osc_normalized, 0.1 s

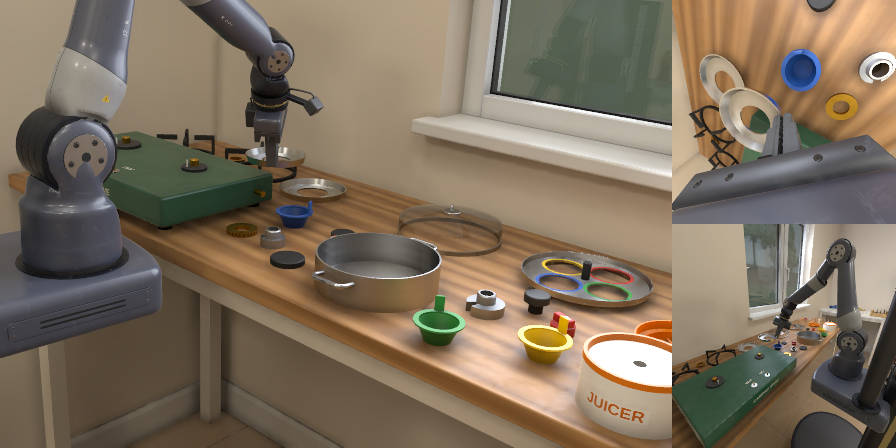R 489 64 977, 25 25 -93, -66 -66 -36, 3. Base. Camera -404 -1068 1350, 65 69 -33, 74 -67 5

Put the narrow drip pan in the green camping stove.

[-0.090, 0.105, 0.018, -0.005, 0.005, 0.046, 1.00, 0.000, 0.000, 0.000]
